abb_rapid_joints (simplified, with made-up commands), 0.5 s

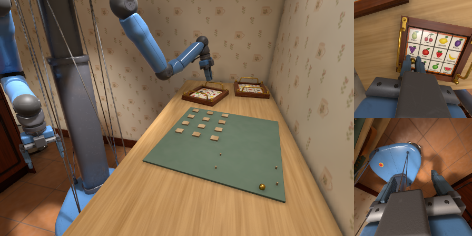R joints -4 -47 136 0 -90 4, 159 -210 755, 0 0 -100, 0 -100 0, 94. L joints 91 27 94 13 -111 -70, 117 741 902, 21 16 -96, 28 -96 -10, 15. Torso joints 630. Base. Camera 945 -206 1233, -69 57 -44, 63 77 0
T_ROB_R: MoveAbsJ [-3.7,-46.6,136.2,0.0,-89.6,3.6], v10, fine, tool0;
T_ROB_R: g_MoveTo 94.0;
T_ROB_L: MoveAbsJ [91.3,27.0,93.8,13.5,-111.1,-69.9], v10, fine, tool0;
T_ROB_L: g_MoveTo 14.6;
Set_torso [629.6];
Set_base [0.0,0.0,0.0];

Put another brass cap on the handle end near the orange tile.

T_ROB_R: MoveAbsJ [-3.5,-46.5,136.2,0.0,-89.6,3.5], v10, fine, tool0;
T_ROB_L: MoveAbsJ [99.5,33.9,76.5,12.7,-108.3,-78.2], v200, fine, tool0;
T_ROB_L: g_MoveTo 0.2;
Set_base [-0.1,-0.2,0.0];
